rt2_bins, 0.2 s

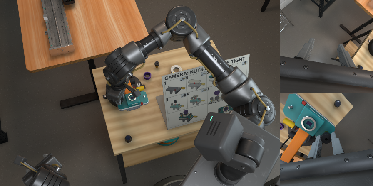R 525 -104 260, 0 0 -100, -28 96 0, 25. L 547 293 357, 64 -7 -77, -10 -99 0, 60. Base. Camera 125 286 1308, 29 -39 -87, -79 -61 0

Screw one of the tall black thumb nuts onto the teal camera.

0 128 128 128 128 128 178 170 128 128 128 128 128 128 117 128 128 128
